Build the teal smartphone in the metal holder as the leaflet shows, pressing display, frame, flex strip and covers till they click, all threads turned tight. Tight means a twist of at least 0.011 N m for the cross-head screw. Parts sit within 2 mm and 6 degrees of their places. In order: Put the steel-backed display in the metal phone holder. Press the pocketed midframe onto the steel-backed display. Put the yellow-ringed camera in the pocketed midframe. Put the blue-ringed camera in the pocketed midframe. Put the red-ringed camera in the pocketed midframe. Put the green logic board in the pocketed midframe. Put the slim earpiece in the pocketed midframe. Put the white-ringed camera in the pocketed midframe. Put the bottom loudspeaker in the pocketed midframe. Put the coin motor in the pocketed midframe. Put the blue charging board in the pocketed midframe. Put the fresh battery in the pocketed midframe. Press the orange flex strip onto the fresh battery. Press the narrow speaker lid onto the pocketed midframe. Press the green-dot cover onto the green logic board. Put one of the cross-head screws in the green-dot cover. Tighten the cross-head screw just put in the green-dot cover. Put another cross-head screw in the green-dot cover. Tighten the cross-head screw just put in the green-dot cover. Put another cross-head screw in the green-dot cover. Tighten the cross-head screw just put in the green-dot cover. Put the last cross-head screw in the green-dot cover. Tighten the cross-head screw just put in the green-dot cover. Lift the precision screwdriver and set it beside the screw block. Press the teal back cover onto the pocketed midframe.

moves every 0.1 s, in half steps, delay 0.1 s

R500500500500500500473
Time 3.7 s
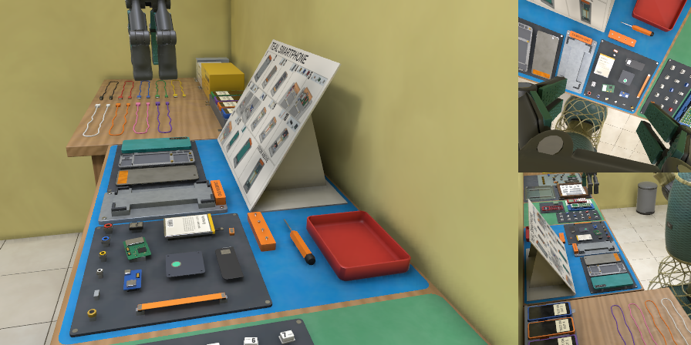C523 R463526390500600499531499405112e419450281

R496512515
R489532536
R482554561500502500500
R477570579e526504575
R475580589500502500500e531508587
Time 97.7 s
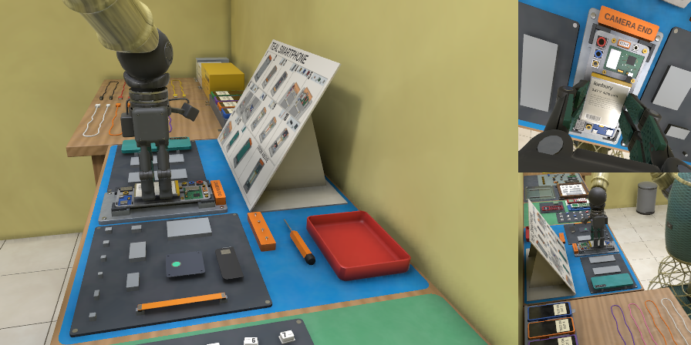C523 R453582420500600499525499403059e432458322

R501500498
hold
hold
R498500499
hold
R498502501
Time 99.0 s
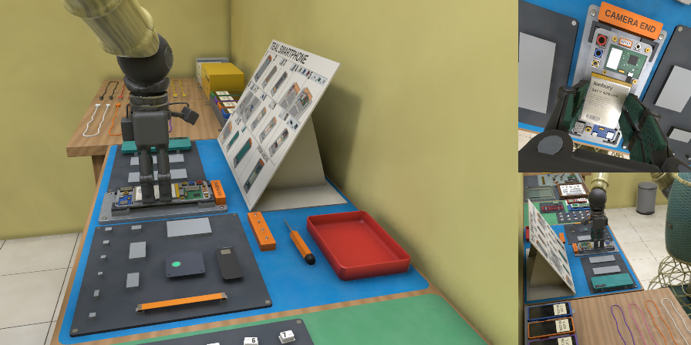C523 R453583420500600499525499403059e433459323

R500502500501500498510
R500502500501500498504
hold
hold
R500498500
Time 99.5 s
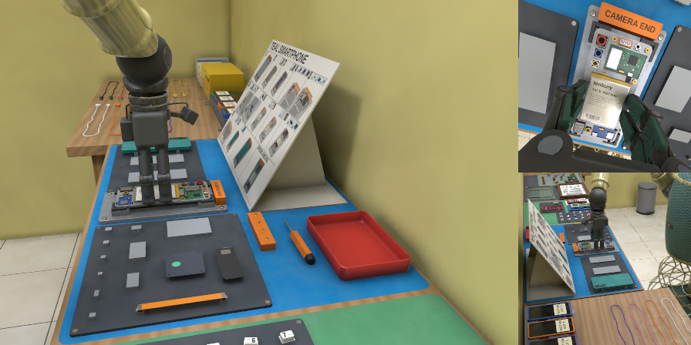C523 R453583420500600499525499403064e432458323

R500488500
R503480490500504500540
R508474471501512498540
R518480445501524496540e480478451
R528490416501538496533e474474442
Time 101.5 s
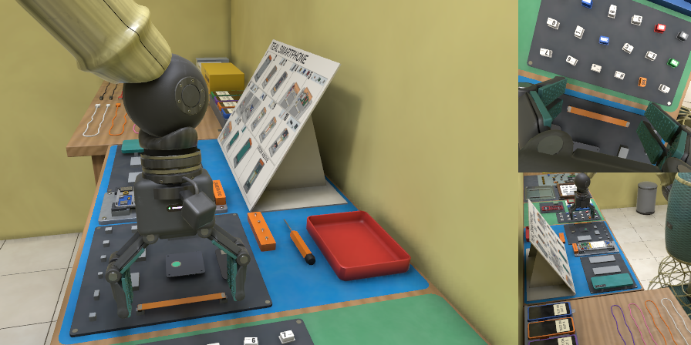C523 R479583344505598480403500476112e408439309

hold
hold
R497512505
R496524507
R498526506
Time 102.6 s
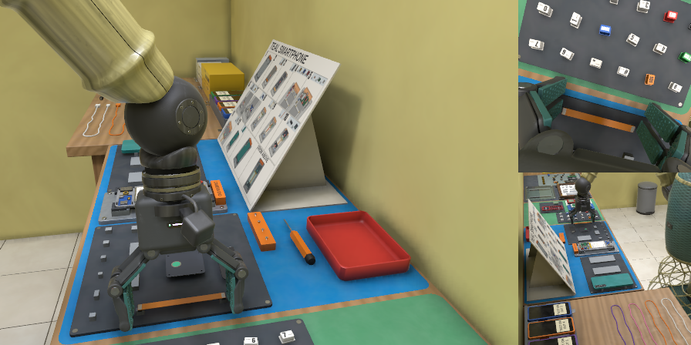C523 R478589345505598480403500475112e410440314

hold
hold
hold
R502502501498500499492
hold
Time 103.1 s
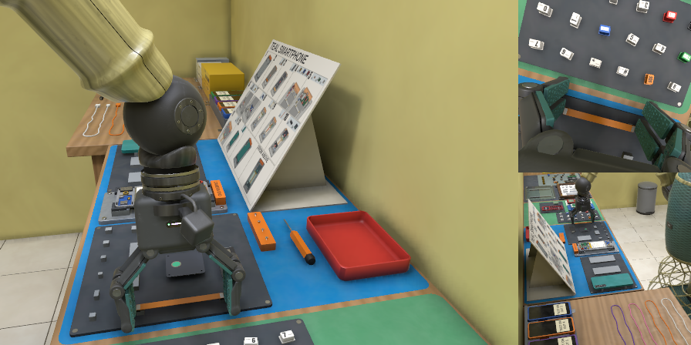C523 R478588345505598480403500475106e410440314

hold
R502492501500500500500
R501480502e491494485
R497464512e482488483
R489454526
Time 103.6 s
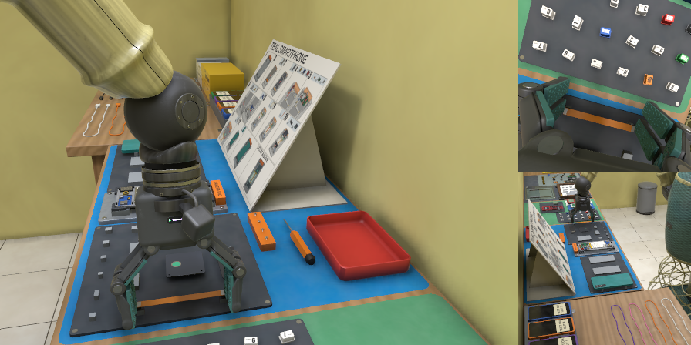C523 R478586345505598479403500475106e409440313

R478466560
R470486593e489496551
R465498611502500501500
R463500612
R461500612e493504566
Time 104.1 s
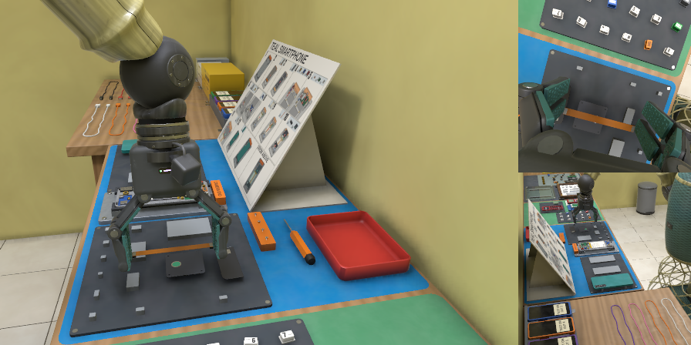C523 R472580363505598479403500475106e404437322

R462500614e496508563
R462502614504500501500e494510563
R460500614e492512564
R463498610e492512562
R465502603e495514561
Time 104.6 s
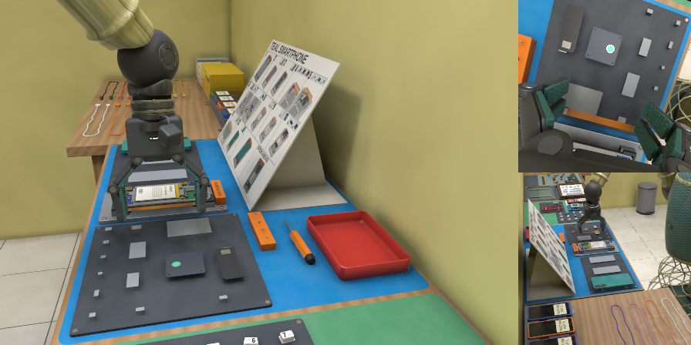C523 R461580394505598480403500475106e401439341

R473512580e500516549
R482520553e503516538
R492520525e507512522
R500514506e506506508
R502508501502500501500e504504501
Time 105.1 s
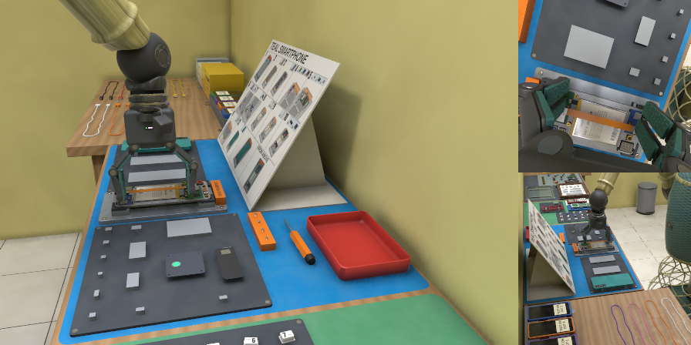C523 R455583412505598481403500475106e400443354

R500502500e500502500
hold
hold
R500502500
R500504500
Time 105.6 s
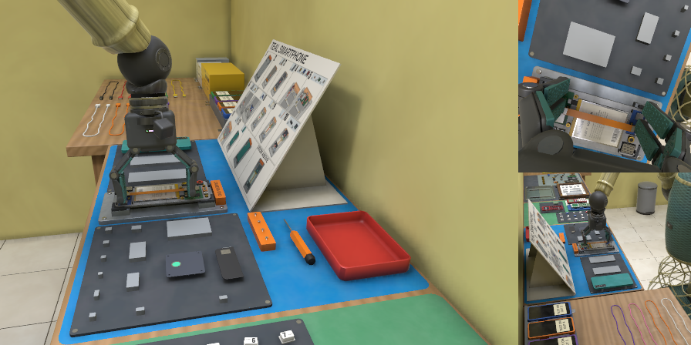C523 R455584412505598481403500475106e401444354

R500504500
R500504500
R500502500499500502500
R500502500
hold
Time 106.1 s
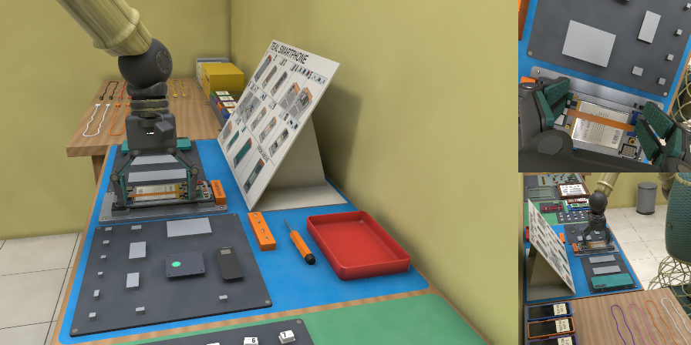C523 R455585412504598481403500475106e401444355

hold
R500506500
R500508500
R500512500
R501514498
R500512500
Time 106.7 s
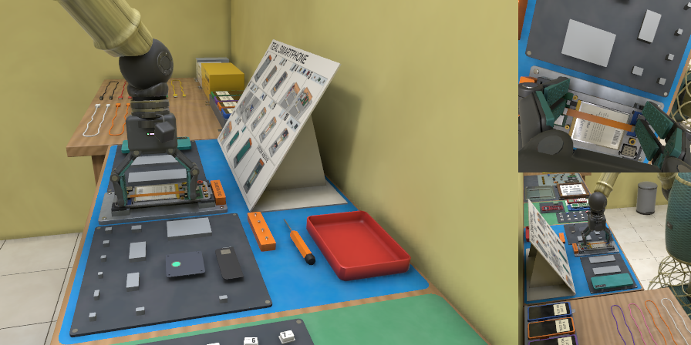C523 R455585412504598482403500475106e402444355

hold
R500508500
R500502500
R500500500
R500498500
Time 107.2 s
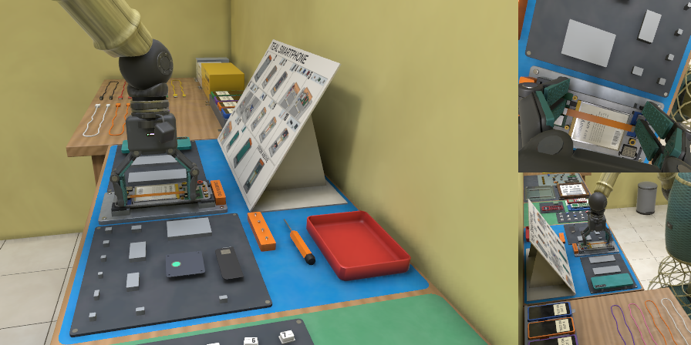C523 R455585412504598481403499475106e402444355

hold
hold
hold
R500498500500500500510
R500498500500500500505
hold
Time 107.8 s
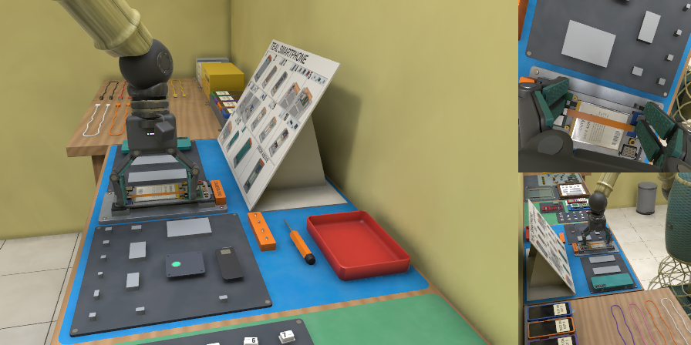C523 R455585412504598481403499475112e401444355

hold
R500496500
R500488500
R503474495502494501460
R512458487502484501460e503484455
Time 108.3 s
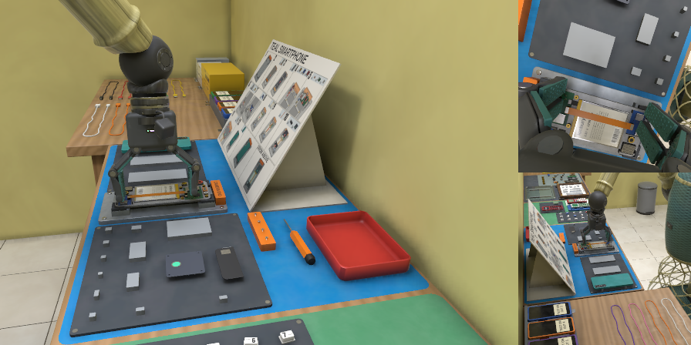C523 R455583412504598481403499475109e401444355

R531460467504464501460e523486425
R556480444508440502482e553498392
R568496429509422504500e576514367
R569502427507416506500e583530356
R566500430506412508500e584544352
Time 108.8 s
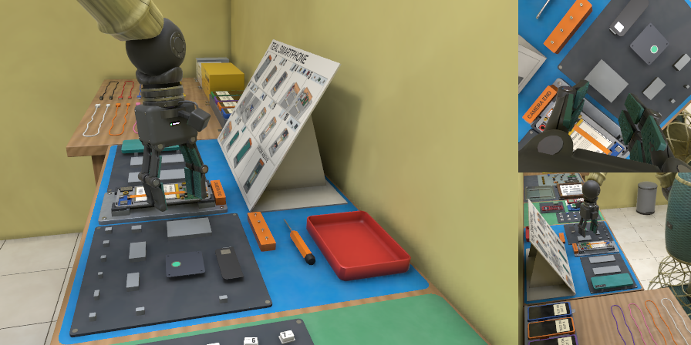C523 R468577399509599491428500431060e411442331

R565500432504410509500e582558352
R568500429504410509500e574570358
R571502425502412509500e565578368
R567500426500424508500e551572391
R557500438498444506500e534556424
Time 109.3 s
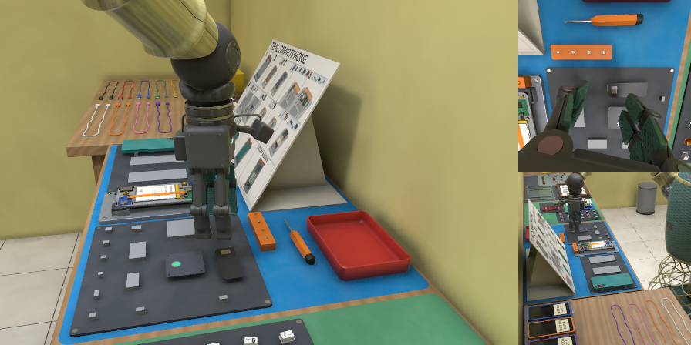C523 R487577380503600500503500400060e432459291

R540500459499466504500
R517500482499484502500
hold
hold
hold
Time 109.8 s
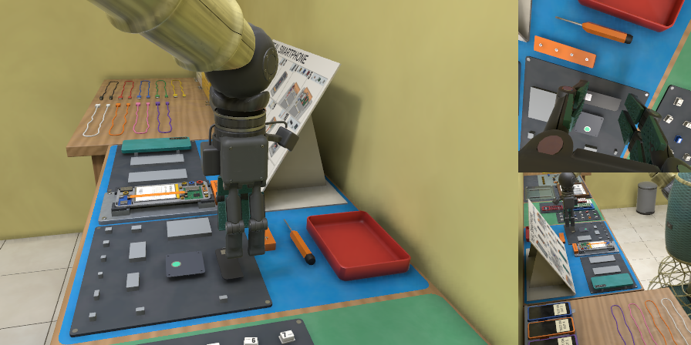C523 R494577373500600500525501403060e437468279

hold
R505516503504502476460
R509528506509502457460
R501516504507500467460e473466509
R499502502503500488460e489488501
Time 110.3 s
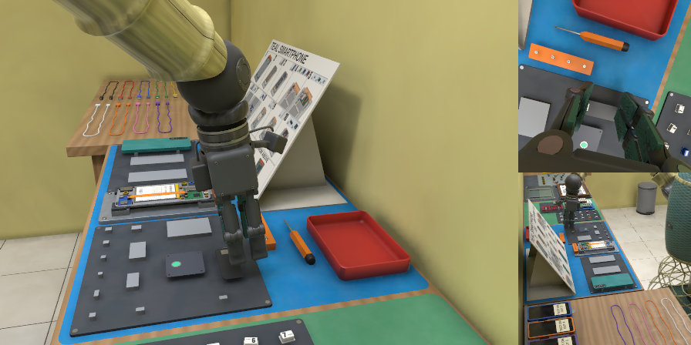C523 R495581373518598504524500403034e433463281

R502502501501500498479
hold
hold
hold
hold
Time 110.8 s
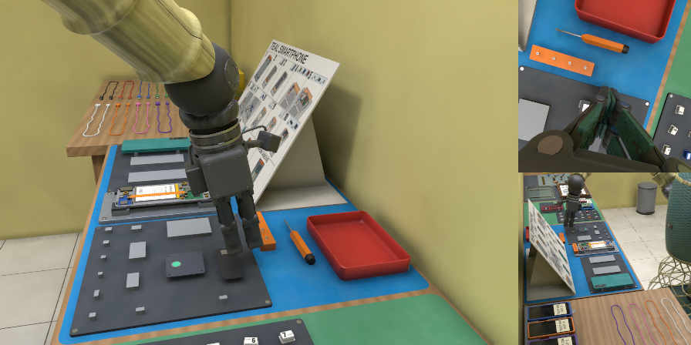C523 R495581373521598505524499403000e432461282

hold
hold
hold
R500510500
R500520500
R500522500
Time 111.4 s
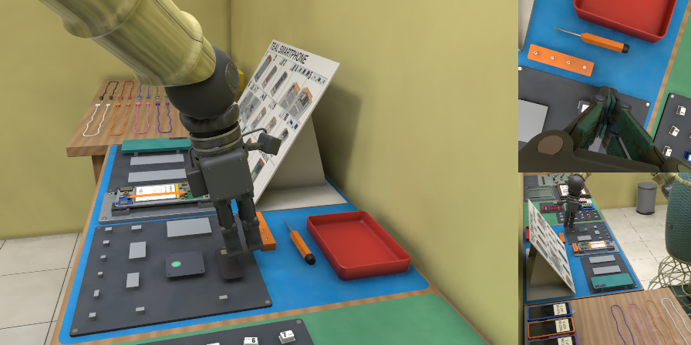C523 R495582373521598505524499403000e432462282

R500516500
R502508501
R504504501
R506504502
R506502502
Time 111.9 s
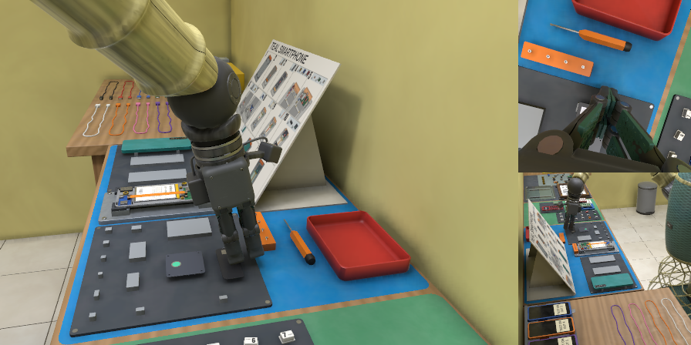C523 R495585373520598504524499403000e433462284

R504496501e502504492
R502488501
R500482500
R499478502
R499486502
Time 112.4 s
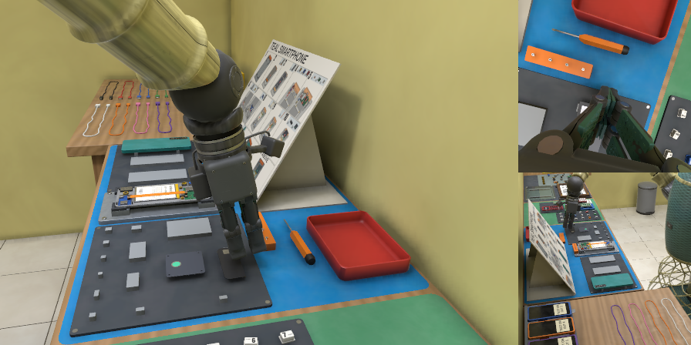C523 R496582373521598505524499403000e433462283

hold
hold
R494498498501538504535
R488496497501574511500e484470554
R488494499501586513500e485472558
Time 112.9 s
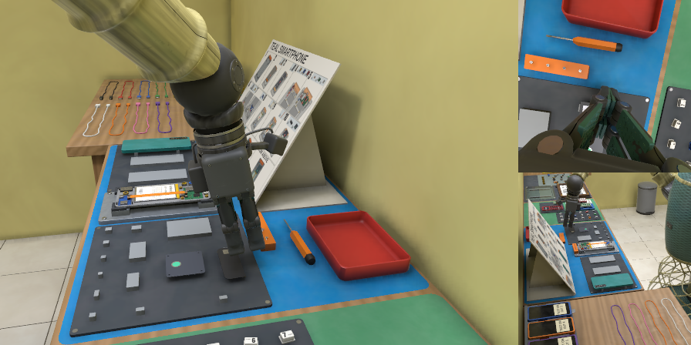C523 R495581373519598501505500400003e432460285

R490496497503588513500e488478553
R493498496505588512500e488480546
R492498500508588510500e488482538
R490496499508588510500e486484531
R490498497508586508500e483484525
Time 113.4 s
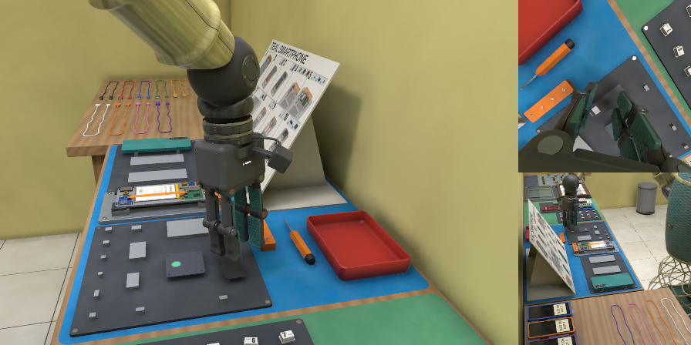C523 R493580373505600495429501429035e428454298

R490504497509572506500
R490508497507554504500
R494508498504530501500
hold
hold
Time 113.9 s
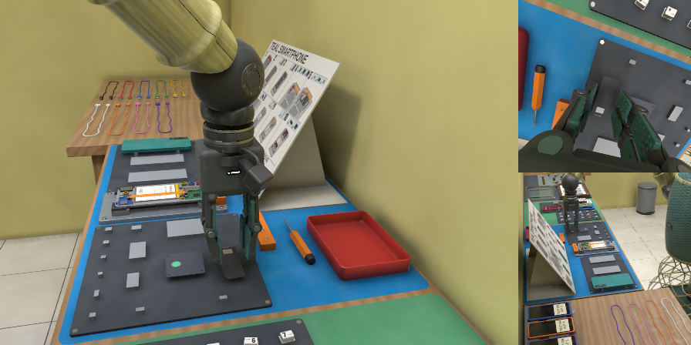C523 R490581372500600500404500472035e424450304

R500498500500500500500
hold
R500500500
R498512499500502500500
R498522499
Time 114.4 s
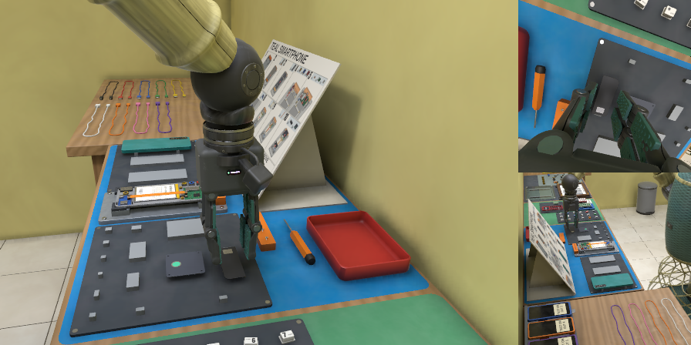C523 R491582372500600500404500473035e424450304

R498524499498502499500
R500518500
R499510502
hold
R498500499
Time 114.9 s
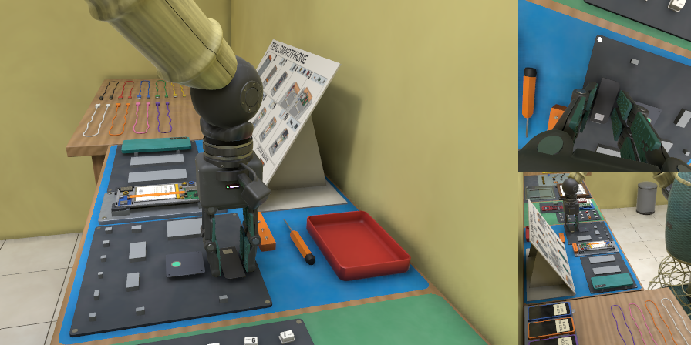C523 R490586372500600499403500474035e426451307

R498498499500500500491
Re504504491
hold
hold
hold
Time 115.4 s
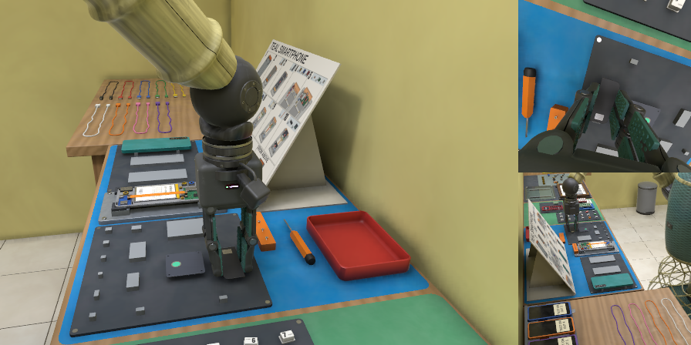C523 R490586372500600499403500474028e426452305

R500500500500500500496
R500500500
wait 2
R499490502
R499478502
R492462506
